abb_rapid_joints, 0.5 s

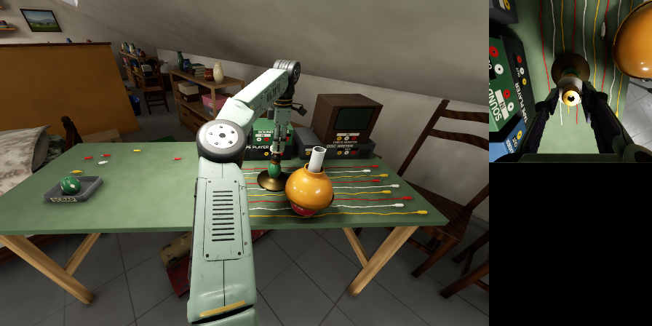R joints -10 113 93 47 71 103 56, 852 -167 969, 0 0 -100, -100 8 0, 40. Torso joints 566. Base. Camera 244 -5 1312, 81 -5 -58, -6 -100 0
MoveAbsJ [-10.0,112.6,92.7,46.9,71.3,103.5,56.0], vmax, fine, tool0;
g_MoveTo 39.8;
Set_torso [565.8];
Set_base [0.0,0.0,0.0];

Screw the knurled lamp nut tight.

MoveAbsJ [-10.2,114.4,96.7,47.6,67.2,101.6,-12.6], vmax, fine, tool0;
Set_base [-0.1,-0.2,0.0];
